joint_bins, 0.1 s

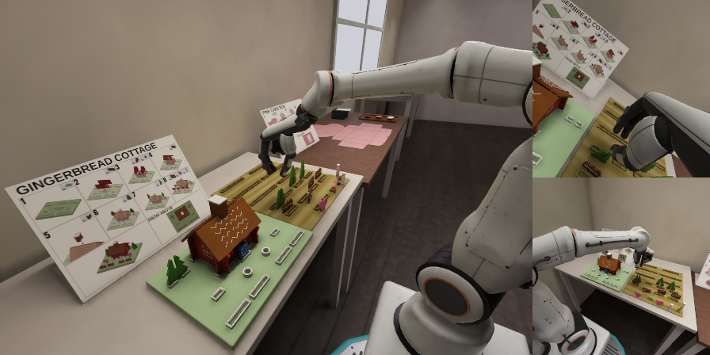R joints 23 -12 112 6 51 -45, 553 -126 148, 6 -1 -100, 100 -2 6, 22, tips 21 45 177, 34 88 178, 9 88 177, -14 57 94, -31 56 84. Torso joints 333. Base. Camera 177 470 482, 51 -73 -46, -83 -56 -5

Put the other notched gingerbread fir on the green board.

129 129 133 133 122 125 41 128 128 128 128 128 128 128 128 128 128 128 128 128 128 128 128 128 128 128
